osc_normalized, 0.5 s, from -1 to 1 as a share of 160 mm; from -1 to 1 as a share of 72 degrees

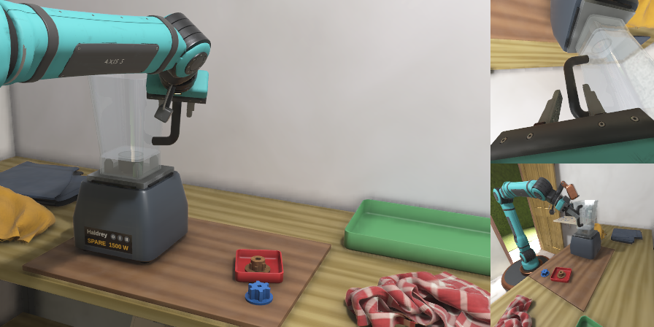R 667 -210 326, 77 9 -63, -7 100 7, 40. Camera -452 -322 539, 96 -3 -28, -2 -100 3

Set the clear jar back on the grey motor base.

[-0.393, -0.044, 0.321, -0.004, 0.000, 0.000, 0.27]
